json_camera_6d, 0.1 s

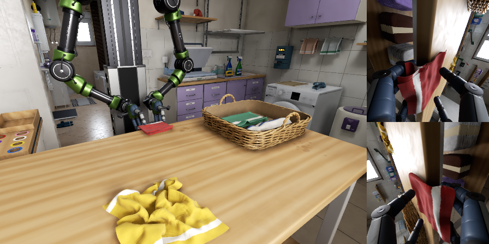R -206 24 971, 56 72 -41, -28 64 72, 50, tips 0 -34 146, 12 33 146, -12 33 146. L -115 4 1025, 33 77 -55, 28 -64 -72, 46, tips 0 32 146, 12 -31 147, -12 -31 146. Base. Camera 1263, 0 -93 -36
{"right": {"position": [-0.206, 0.024, 0.971], "rotation": [-0.777, 0.291, -0.558, -0.280, 0.636, 0.720], "gripper": 0.050, "thumb": [0.000, -0.034, 0.146], "index": [0.012, 0.033, 0.146], "middle": [-0.012, 0.033, 0.146]}, "left": {"position": [-0.115, 0.004, 1.025], "rotation": [0.904, -0.082, 0.419, 0.276, -0.636, -0.721], "gripper": 0.046, "thumb": [0.000, 0.032, 0.146], "index": [0.012, -0.031, 0.147], "middle": [-0.012, -0.031, 0.146]}, "base": [0.000, 0.000, 0.000]}

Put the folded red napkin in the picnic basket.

{"right": {"position": [-0.207, 0.016, 0.970], "rotation": [-0.778, 0.295, -0.555, -0.291, 0.613, 0.734], "gripper": 0.050, "thumb": [0.000, -0.034, 0.145], "index": [0.012, 0.033, 0.146], "middle": [-0.012, 0.033, 0.147]}, "left": {"position": [-0.116, -0.003, 1.025], "rotation": [0.903, -0.082, 0.421, 0.287, -0.614, -0.735], "gripper": 0.046, "thumb": [0.000, 0.032, 0.146], "index": [0.012, -0.031, 0.146], "middle": [-0.012, -0.031, 0.147]}, "base": [0.000, 0.000, 0.000]}
